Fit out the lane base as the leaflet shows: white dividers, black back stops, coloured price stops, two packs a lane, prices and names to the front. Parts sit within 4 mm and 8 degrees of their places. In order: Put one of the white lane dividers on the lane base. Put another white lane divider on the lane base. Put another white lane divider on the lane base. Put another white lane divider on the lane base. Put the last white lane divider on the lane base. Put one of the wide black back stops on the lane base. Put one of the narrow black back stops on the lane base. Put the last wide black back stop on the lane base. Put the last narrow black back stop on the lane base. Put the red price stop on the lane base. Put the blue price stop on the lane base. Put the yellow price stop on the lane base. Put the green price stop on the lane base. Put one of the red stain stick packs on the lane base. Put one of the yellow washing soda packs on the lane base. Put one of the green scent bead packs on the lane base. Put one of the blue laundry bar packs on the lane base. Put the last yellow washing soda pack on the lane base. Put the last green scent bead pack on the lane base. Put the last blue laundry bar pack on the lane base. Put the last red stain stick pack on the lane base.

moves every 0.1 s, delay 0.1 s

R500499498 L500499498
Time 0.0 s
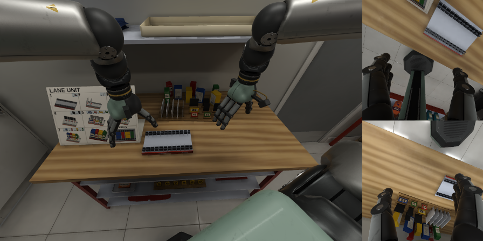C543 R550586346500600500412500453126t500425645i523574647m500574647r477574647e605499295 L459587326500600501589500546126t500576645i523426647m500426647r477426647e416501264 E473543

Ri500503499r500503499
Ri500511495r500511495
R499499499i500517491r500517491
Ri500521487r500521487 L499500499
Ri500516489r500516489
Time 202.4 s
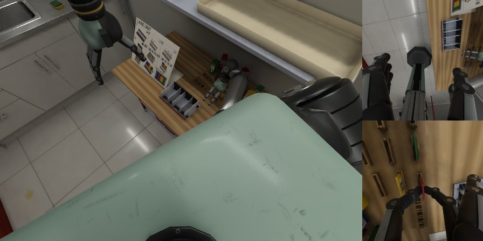C566 R559685376494600496422493438000t500491645i523591639m500508646r477594636e540627299 L452578329500600501585500552126t500576645i523426647m500426647r477426647e414492264 E469566

R472475475507510492500i500495503
R463476472509512492500i500497502
R458478474510512493500i500497502r500497502
R453482478508511496500i500497501
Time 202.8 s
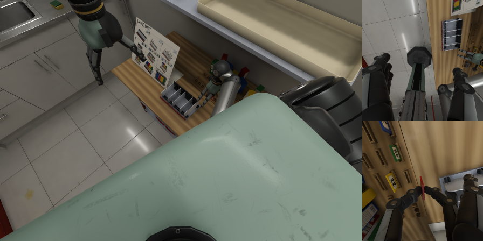C566 R545675366506599509413509452000t500491645i523588641m500508646r477589640e531631281 L452578329500600501585500552126t500576645i523426647m500426647r477426647e414492264 E469566

R450485483507511498500i500499501
R449490491504510501500i500499500
R449495498501509505500i500498501
R447499505498508507500i500501499
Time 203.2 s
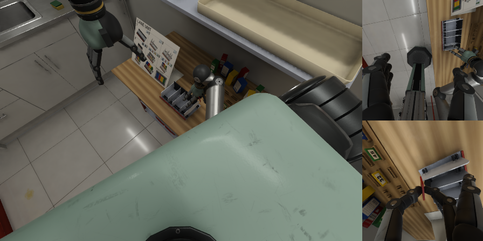C566 R522670362507599514406511467000t500491645i523584643m500508646r477587641e530632274 L452578329500600501585500552126t500576645i523426647m500426647r477426647e414492264 E469566

R447501509496507508500
R448503512494507509500
R451504513493507509500
R458504512493506507500
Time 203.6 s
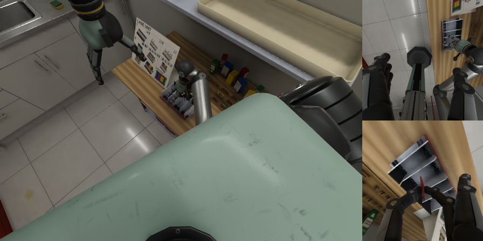C566 R500672367496600506403497477000t500491645i523583643m500508646r477587641e523628283 L452578329500600501585500552126t500576645i523426647m500426647r477426647e415492264 E469566

R465503511494504505500
R477503507496503503500
R486503504497502502500
R493501501499501502500
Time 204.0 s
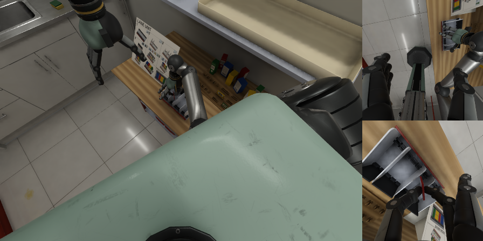C566 R489674371491600498402491483000t500491645i523584643m500508646r477587641e520625291 L452578329500600501585500552126t500576645i523426647m500426647r477426647e415492264 E469566

hold
hold
hold
R501502497500500501500
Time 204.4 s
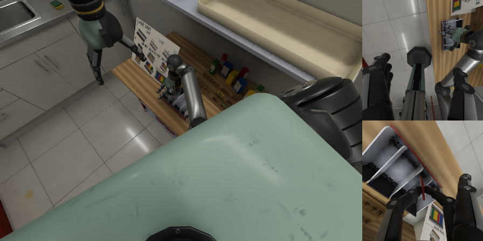C566 R488674371490599498402490483000t500491645i523584643m500508646r477587641e520625291 L452578329500600501585500552126t500576645i523426647m500426647r477426647e414492264 E469566

R501505496500500502500
R500508496501500502500
R500509498501499501500
R500508498500495501500
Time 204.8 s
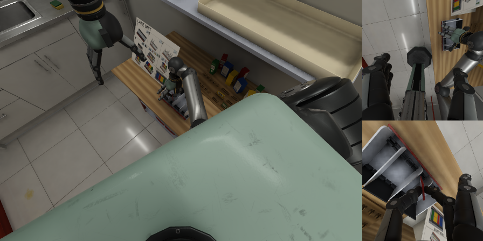C566 R488678370488599499402488483000t500491645i523584643m500508646r477587641e522626290 L452578329500600501585500552126t500576645i523426647m500426647r477426647e415492264 E469566

R499507498500491501500
R498506498500487500500
R498505498500484500500
R498504498500484500500
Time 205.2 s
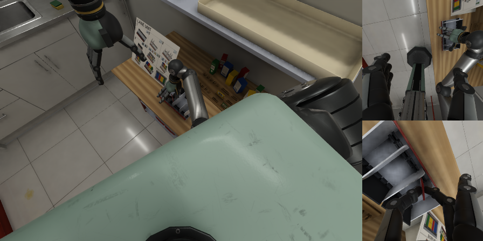C566 R487681370488599496407487465000t500491645i523584643m500508646r477587641e522626292 L452578329500600501585500552126t500576645i523426647m500426647r477426647e414492264 E469566

R499505497500483500500
R499505497501483500500
R499504498501483500500
R498505498500484500500
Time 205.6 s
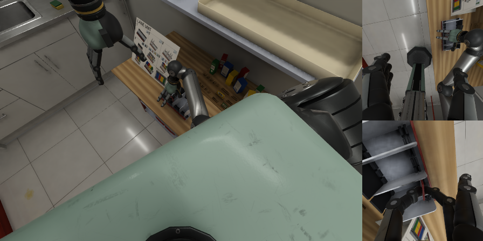C566 R487684369489599494419488443000t500491645i523584643m500508646r477587641e522625294 L452578329500600501585500552126t500576645i523426647m500426647r477426647e414492264 E469566

R498505498500486500500
R500506498500490500500
R500505498500494500500
R500502498
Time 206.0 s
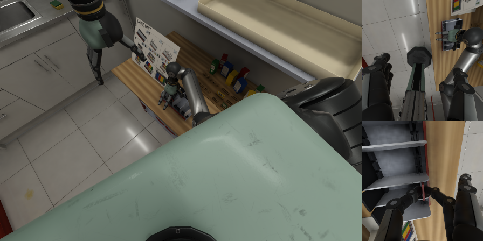C566 R486687369491599492429488431000t500491645i523584643m500508646r477587641e524624297 L452578329500600501585500552126t500576645i523426647m500426647r477426647e415492264 E469566

hold
R500499499500500500500
hold
hold
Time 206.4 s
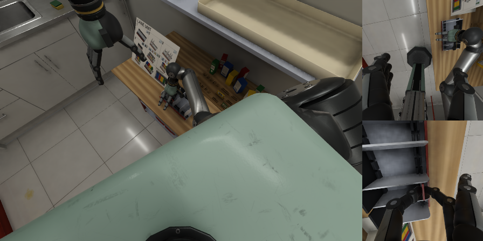C566 R486687369491599492429487430000t500491645i523584643m500508646r477587641e524624298 L452578329500600501585500552126t500576645i523426647m500426647r477426647e414492264 E469566

hold
hold
R500500499
R500503499
R500504499
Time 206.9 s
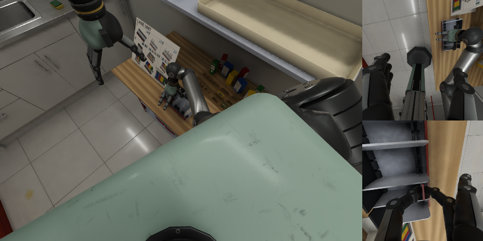C566 R486687369490599492429487430000t500491645i523584643m500508646r477587641e525624298 L452578329500600501585500552126t500576645i523426647m500426647r477426647e415492264 E469566

R500504499
R500504498
R500504498
R500504499
